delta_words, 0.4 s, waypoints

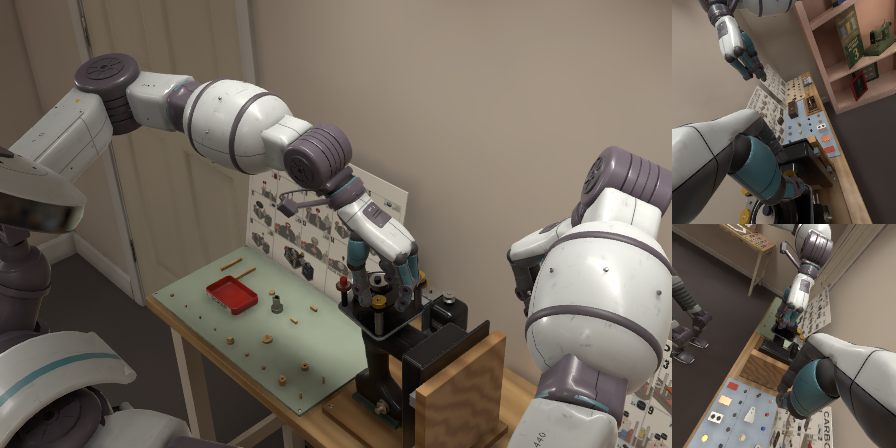R 253 769 893, 9 99 -14, -57 17 81, 0, tips 21 49 152, 25 66 155, 9 55 85. L 45 857 1063, 5 100 -4, -86 6 50, 21, tips 33 -27 154, 23 -83 155, 9 -54 93. Base. Camera 1948, -2 56 83, 100 4 0

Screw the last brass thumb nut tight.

R right 1 away 2 tipaway 0t500502500i501498499m500500500 L left 4 down 1 away 19 ccw 2 close 7t487494498i500500500m500500500 B501500500
